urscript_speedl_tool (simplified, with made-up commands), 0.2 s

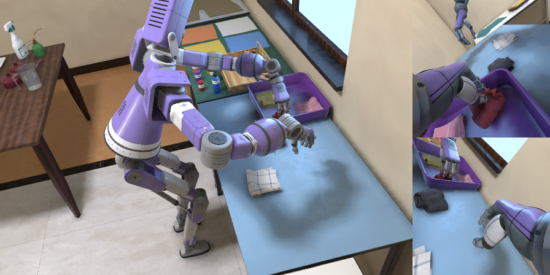R 245 980 1000, 2 100 2, 69 -3 72, 37, tips 15 21 124, 21 73 125, 4 73 125, -13 73 122. L 218 1048 1313, 4 99 -16, -23 16 96, 2, tips 15 -33 125, 23 -51 126, 1 -50 127, -12 -46 121. Base. Camera 1876, -9 66 75, 99 13 0

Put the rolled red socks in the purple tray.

right: speedl(in_tool([0.000, 0.000, 0.000, 0.00, 0.00, 0.00]), a=5)
right: rq_move(158)
right: set_thumb([0.000, 0.000, 0.000])
right: set_index([0.000, 0.000, 0.000])
right: set_middle([0.000, 0.000, 0.000])
right: set_ring([0.000, 0.000, 0.000])
left: speedl(in_tool([0.004, 0.028, 0.017, 0.33, 0.02, 0.00]), a=5)
left: rq_move(255)
left: set_thumb([0.000, 0.000, 0.000])
left: set_index([0.000, 0.000, 0.000])
left: set_middle([0.000, 0.000, 0.000])
left: set_ring([0.000, 0.000, 0.000])
set_base([0.000, 0.000, 0.00])
